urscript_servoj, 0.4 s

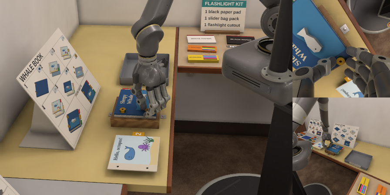R joints -27 38 37 124 -53 38 -103, 279 377 77, 0 0 -100, -98 -17 0, 22, tips 0 -24 175, 30 20 177, 0 22 178, -30 20 177. Torso joints 757. Base. Camera -636 1039 804, 69 -50 -52, -59 -81 -1
servoj([-0.4713, 0.6587, 0.6535, 2.1604, -0.9275, 0.6577, -1.7939])
rq_move(218)
set_thumb([0.000, -0.024, 0.175])
set_index([0.030, 0.020, 0.177])
set_middle([0.000, 0.022, 0.178])
set_ring([-0.030, 0.020, 0.177])
set_torso([0.757])
set_base([0.000, 0.000, 0.0000])

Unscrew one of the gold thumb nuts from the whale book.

servoj([-0.6211, 0.6016, 0.4833, 2.1565, -0.7225, 0.5914, -1.0260])
set_thumb([0.000, -0.023, 0.175])
set_index([0.030, 0.021, 0.177])
set_middle([0.000, 0.021, 0.178])
set_ring([-0.030, 0.021, 0.177])
set_base([0.000, 0.000, -0.0001])
